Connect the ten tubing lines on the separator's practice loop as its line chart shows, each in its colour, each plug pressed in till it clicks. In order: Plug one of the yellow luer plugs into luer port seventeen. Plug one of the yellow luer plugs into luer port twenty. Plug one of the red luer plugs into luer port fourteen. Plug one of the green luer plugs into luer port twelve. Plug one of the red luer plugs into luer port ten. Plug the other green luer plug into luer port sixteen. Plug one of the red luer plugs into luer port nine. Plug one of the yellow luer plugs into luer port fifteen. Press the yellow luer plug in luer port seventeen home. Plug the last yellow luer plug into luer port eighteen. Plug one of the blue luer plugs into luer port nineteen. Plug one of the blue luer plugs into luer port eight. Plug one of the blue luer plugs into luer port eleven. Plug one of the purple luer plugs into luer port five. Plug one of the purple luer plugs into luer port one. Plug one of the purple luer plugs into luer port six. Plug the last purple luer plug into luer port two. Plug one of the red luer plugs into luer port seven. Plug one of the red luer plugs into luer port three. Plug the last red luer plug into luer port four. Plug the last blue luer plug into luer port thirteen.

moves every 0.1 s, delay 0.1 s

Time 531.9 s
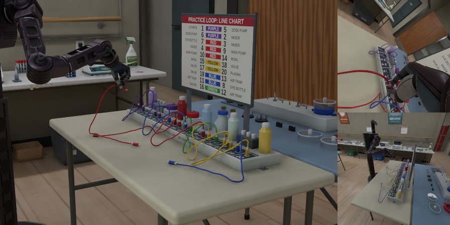C513 R452584714522598497542494591002t512528604i514547605m505538553r491536547l482535543e385558653

R519501495507529510500t501509497i501492497e511500506
R519501496508529510500t500508498i501493498e512497504
R518502498509529509500t500510497i501491497e510500506
R518502499510530508500t500508498i501492498e508505510
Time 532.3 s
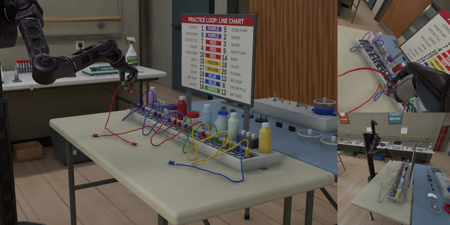C513 R459585712507600501574495567002t513528604i513548605m505538553r491536547l482535543e389558655

R518503501511530506500t501509497i501491497e507505509
R519503503512529505500e506508513
R518504505512529504500t501508498i501492497e504514519
R518505507513529503500
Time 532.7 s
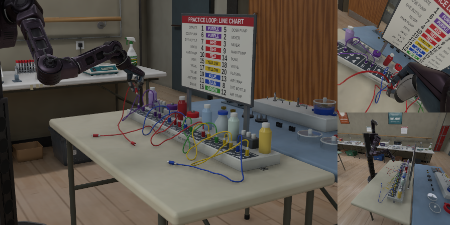C513 R467586712500599515595496531002t512528604i513548605m505538553r491536547l482535543e392560659

R518505508513529501500t502510497i502490496
R518505511513529500500t502512496i502489496
R518506513512529499500t502514495i502487495
R518507517512529497500t502516494i502485494
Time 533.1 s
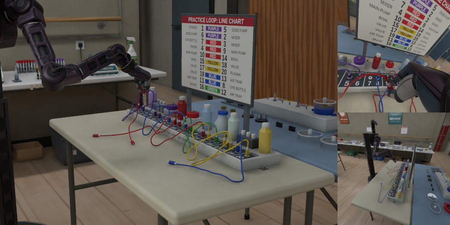C513 R475588715506595532600497491002t512528604i514547605m505538553r491536547l482535543e392568671

R519508519512530496500t503517494i503483493
R519508523512530494500t503518493i503482492
R519510525511529493500
R517512525510529492500
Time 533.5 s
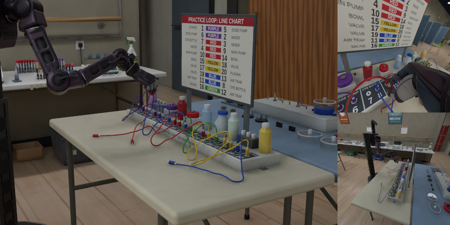C513 R483591722525588541588498452001t511529604i516547605m505538553r491536547l482535543e392576689

R515515524510529492500e497505556
R512520521509529491500t508516494e495501553
R510525519507528490500e495497551
R504532516506526490500e495495545
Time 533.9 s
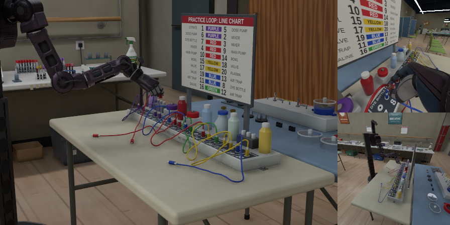C513 R490597731549578539562499422000t508531603i519546605m505538553r491536547l482535543e390578711

R499538512505523490500t510516494i499482491e498494535
R495538506503515493500
R493533501t510517494i500483492
R494522498t503516495i503484494
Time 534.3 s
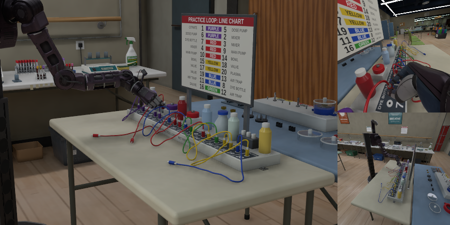C513 R492610736568569526536499407001t511528604i514547605m505538553r491536547l482535543e389576725

R496512498t499511497i502490496
Rt498509498i502491497
hold
Rt501510497
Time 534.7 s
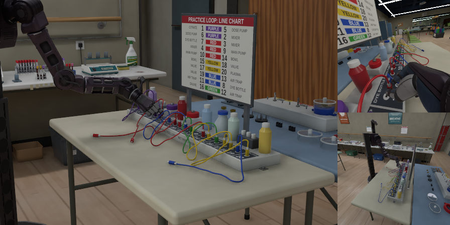C513 R490616735569568525535499406003t513527605i514547605m505538553r491536547l482535543e388576725

hold
hold
hold
hold
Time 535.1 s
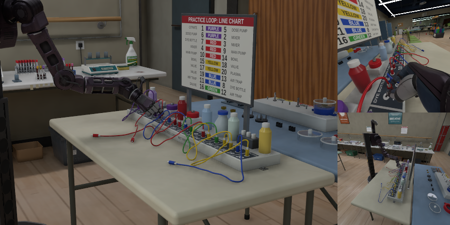C513 R490616735569568525535499406002t512528605i515547605m505538553r491536547l482535543e388576725

hold
hold
hold
hold
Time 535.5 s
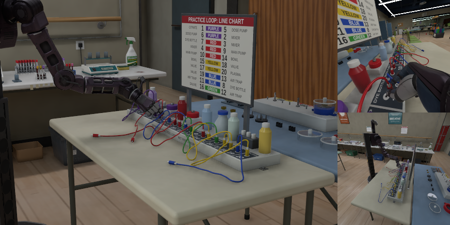C513 R490616735569568525535499406002t512528604i515547605m505538553r491536547l482535543e388576725

hold
hold
hold
hold
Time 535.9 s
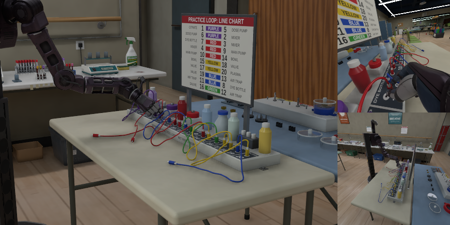C513 R490616735569568525535499406002t512528604i515547605m505538553r491536547l482535543e388576725

hold
hold
R500501501501500499500t502512497i501489496
R503502503503500498500t502514496i501486495
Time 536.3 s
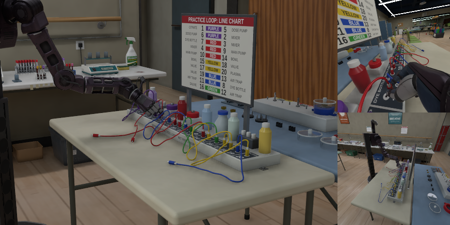C513 R490616735569568525535499406002t512528604i515547605m505538553r491536547l482535543e388576725

R506504504506500496500
R507505505507500495500t502515495i502485494
R505506504506500496500i503485494
R503505504504500498500
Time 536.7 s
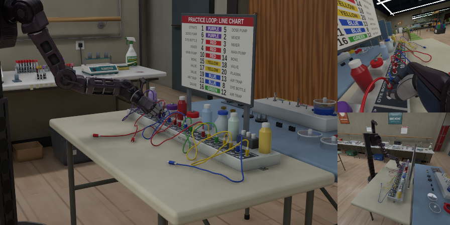C513 R493618737572563529535504406002t511528605i513547606m505538553r491536547l482535543e390576724

hold
hold
hold
hold
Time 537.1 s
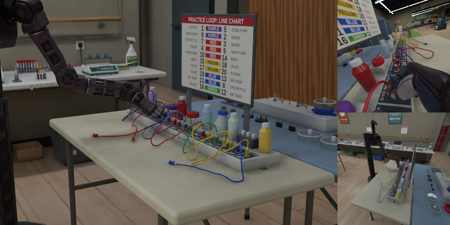C513 R494619738573561531535506407001t510528604i516546606m505538553r491536547l482535543e391575725

hold
hold
hold
hold
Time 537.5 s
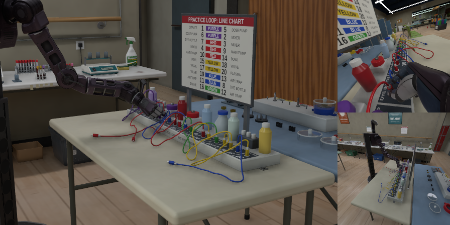C513 R494619738573561531535506407001t509528604i516546606m505538553r491536547l482535543e391575725

hold
hold
hold
hold
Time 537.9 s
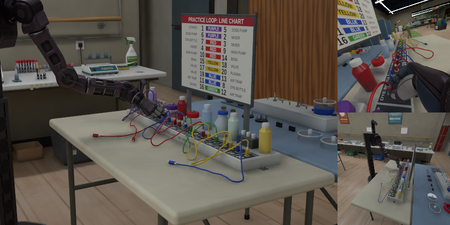C513 R494619738573561531535506407001t509528604i516546606m505538553r491536547l482535543e391575725

hold
hold
hold
hold
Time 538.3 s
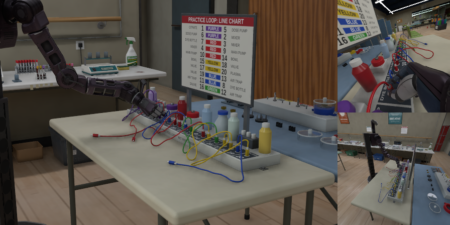C513 R494619738573561531535506407001t509528604i516546606m505538553r491536547l482535543e391575725

hold
hold
hold
hold
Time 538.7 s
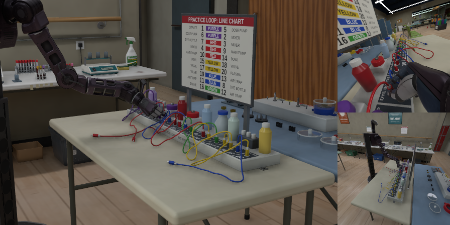C513 R494619738573561531535506407001t509528604i516546606m505538553r491536547l482535543e391575725

hold
hold
hold
hold
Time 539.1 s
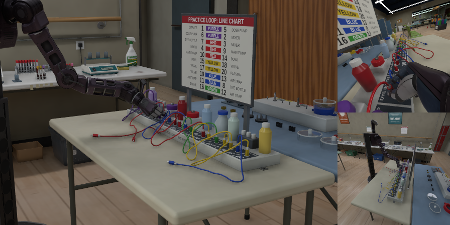C513 R494619738573561531535506407001t509528604i516546606m505538553r491536547l482535543e391575725

hold
hold
hold
hold
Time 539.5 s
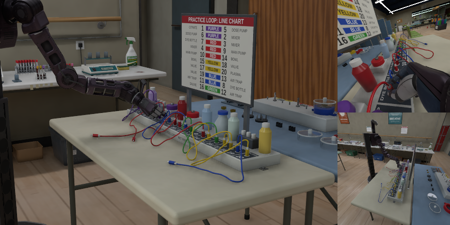C513 R494619738573561531535506407001t509528604i516546606m505538553r491536547l482535543e391575725

hold
Rt504513496i499487495
R499499500t504512497i499488496
Rt504511497i500489496
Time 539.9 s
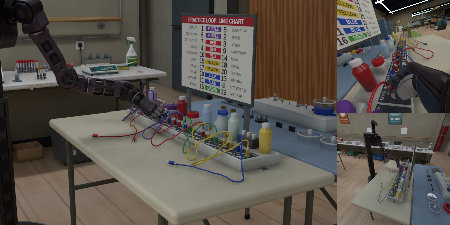C513 R494619738573561531535506407001t509528604i515546606m505538553r491536547l482535543e391575725

R499499500
hold
Rt504511497
Ri502490496
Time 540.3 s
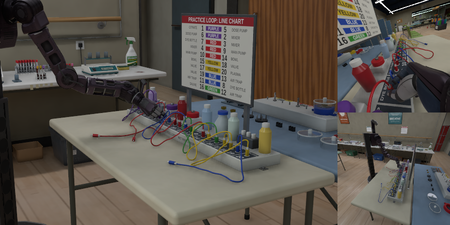C513 R494619738573561531535506407002t509528605i513546606m505538553r491536547l482535543e391575725

hold
R500499500501500500500i502490497r500500501
R500498500504499500500
R500498499506499499500
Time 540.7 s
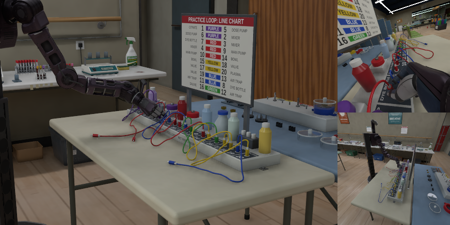C513 R494619738573561532535507407002t510528605i514547606m505538553r491536547l482535543e391575725

R499499499507500499500
R499500499506500500500
R499500500503500500500
hold
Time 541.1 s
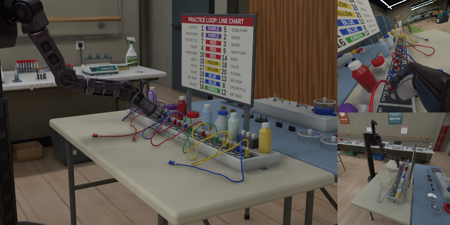C513 R494619737573558537536514408002t510528605i514547606m505538553r491536548l482535543e390576724

Rm500500501r500499500l500500501
hold
hold
R500500500499500500500i501489496
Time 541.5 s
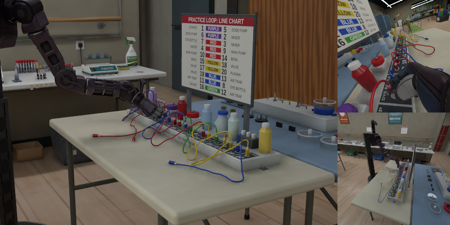C513 R494619738573557537536515408002t510528605i514547606m505538554r492536548l482535544e390576724

hold
R499501500499500500500t504512497m500500499r500501499l500500499
R499502500
R499503500
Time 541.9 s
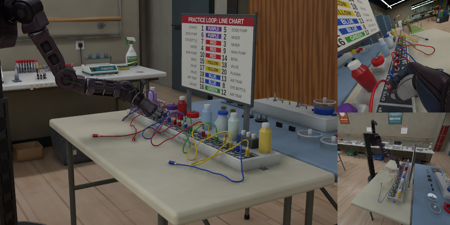C513 R494619737573558537536514408002t510528605i514546606m505538554r492536548l481535544e391576724

R500502500
R499503500
R499503501t504514496i502487495
R499504501t503516495i502485494
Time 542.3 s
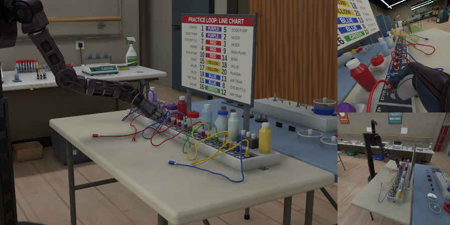C513 R494620737573558537536514408002t510527605i514546606m505538553r492536547l481535543e391576724

Rt503518494i502483493
R499503500t504520493i503481492
Rt504522492i503480491
Rt504523491i501480490
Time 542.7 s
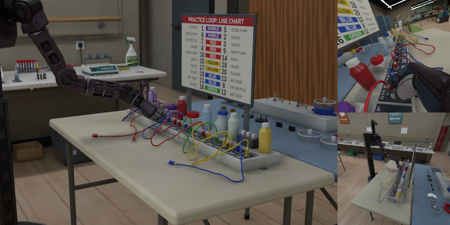C513 R494621738573558537536514408002t511527605i517545606m505538553r492536547l481535543e391575724

Ri502479490
hold
hold
R499501501500500502500
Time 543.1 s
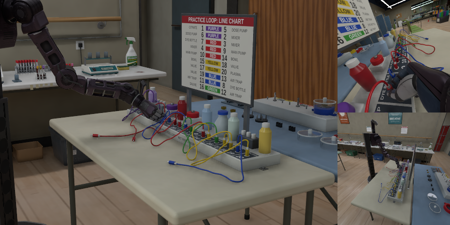C513 R494621737573558537536514408002t510527605i515545606m505538553r492536547l481535543e391575724

R500500500500500503500
R500500499500500505500
R500499499501500507500
R500499498501500509500
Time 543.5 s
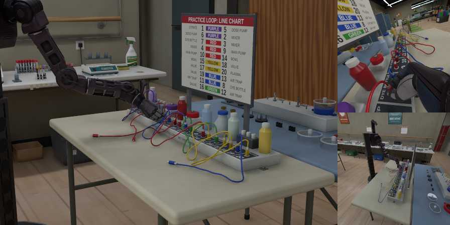C513 R494621737571560537535515408001t510528605i515545606m505538553r492536547l481535543e392575724

R501500498501500509500
R500501499500499507500t505517495i502485494
R500501500500499504500t504519494i502483493
R500502499500500502500t504521492i501481491
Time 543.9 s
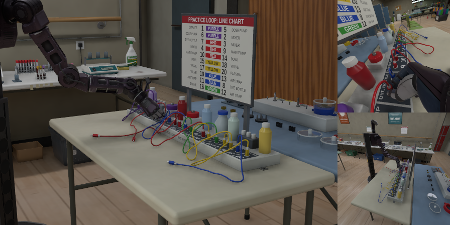C513 R494621737564567538534520408001t510528605i516545606m505538553r492536547l481535543e394574725

R500502499t504523491i500479490
R499504500
R498505500
hold
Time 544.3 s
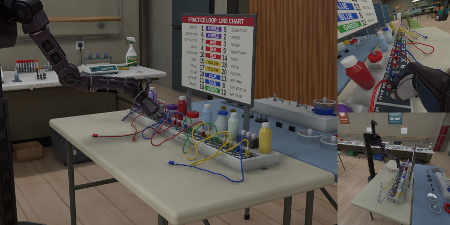C513 R494621737563568538533520408002t511527605i514545606m505538553r492536547l481535543e394574725

hold
hold
R498504501499500500500t504531486i505472484
R498505502498500500500t505532485i506470483
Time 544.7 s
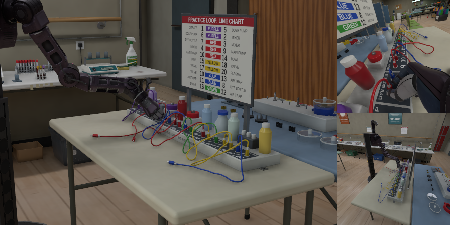C513 R494621736563568538534520408002t512527605i514545606m505538553r492536547l481535543e394574724

R497506502496500500500t505533484
R497506502495500499500
R497507503495500499500
R497508503494500499500
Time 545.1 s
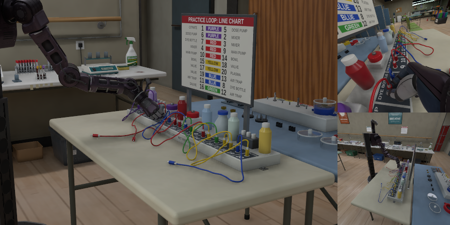C513 R494621737564568535534516407001t512528605i514545606m505538553r492536547l481535543e395574725

R498508503494500499500
R498508503494500499500
R498506503494500498500
R497505503493500498500
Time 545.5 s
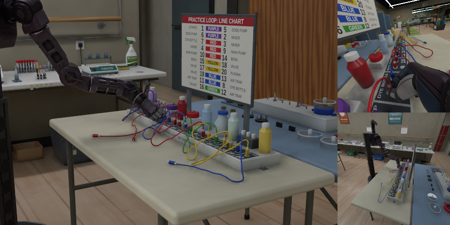C513 R494622737566569530534508406001t512528605i514545606m505538553r492536547l481535543e395573726

R497505503494500499500
R497505503495500499500
hold
hold
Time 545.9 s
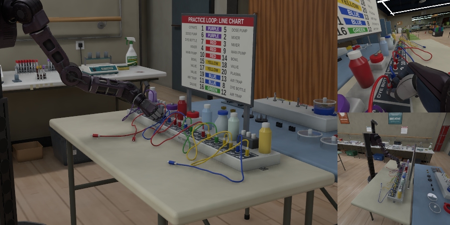C513 R494622737568569525534500406001t513529605i514547606m505538553r492536547l481535543e396573726

hold
R498503502t503528487i505471484
R498500502t501514494i502486493m500499504r500498502l501499502
Rt500498499i499506499m500498507r500498506l501499504
R497500501499500501500t500492500i499510499m500499505r500498507l501498506
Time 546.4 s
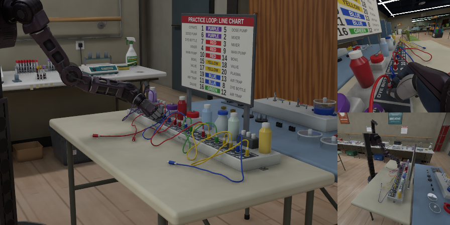C513 R494622738568569524534499406001t512529604i514548606m505538554r492536548l481534543e396573726

R495496500t500490501i499510499
R492490498t500492501i499508499m500500502l500500503
R485480494t500497500i499506499m500500502r500500502l500500501
R477470491500499500500i500503500r500500501l500500501
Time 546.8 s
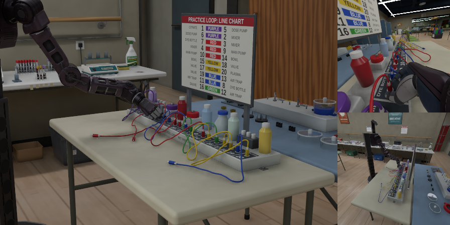C513 R492621738568570523534499406014t512521605i513558605m505536559r492534554l482533549e393574726

R470461487499498502500t500501500i500501500m500500502
R467458486498496505500i500498501
R469459484496493509500i500497500e476509486
R472462484494490512500i500497500
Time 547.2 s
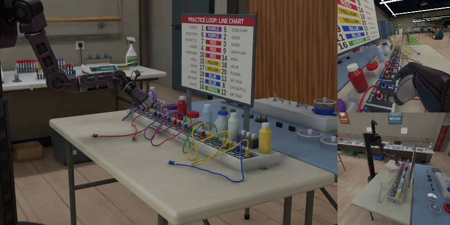C513 R482608733565572525537499407015t512521604i512561605m505536562r492534555l482533550e379579724

R476467485493488513500i500498500
R478471487492487514500e498501500
R481475487491487514500e500498514
R483479488491487515500e501492535
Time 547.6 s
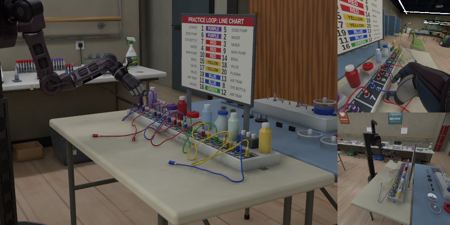C513 R471595727548584526550498414013t512521605i512558605m505536562r492534555l482533550e376581720

R485483488489487515500e503484549
R486487488488486515500e506478555
R487491487486485515500e509476548
R488494487484484515500e511478537
